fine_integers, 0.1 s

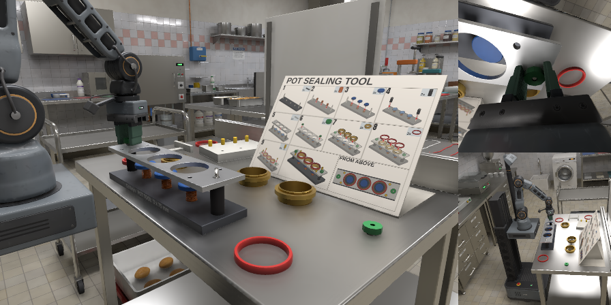R 325 56 106, -1 0 -100, -44 90 0, 30. Base. Camera 24 -754 273, 60 76 -24, 78 -62 -1
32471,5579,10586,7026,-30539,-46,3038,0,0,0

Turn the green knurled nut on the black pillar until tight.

32451,5598,10594,6648,-30613,-10,4538,-4,-1,1
